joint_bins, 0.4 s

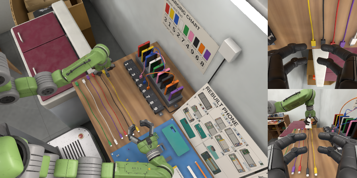R joints 31 0 70 13 150 -160 59, 497 -194 176, 6 99 -11, 100 -6 0, 24, tips 18 -20 131, 18 20 130, -18 20 131, -18 -20 130. L joints -5 -14 68 56 39 -140 48, 507 220 67, 4 24 -97, -99 10 -2, 28, tips 18 25 130, 18 -19 131, -18 -19 131, -18 19 131. Torso joints 733. Base. Camera 366 -433 1172, 19 37 -91, 87 -49 -2

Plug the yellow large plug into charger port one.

128 128 128 128 128 128 128 48 128 128 128 128 128 128 128 128 128 128 128 128 139 133 125 118 129 131 135 34 128 124 128 128 129 128 128 128 129 128 128 127 128 128 128 128
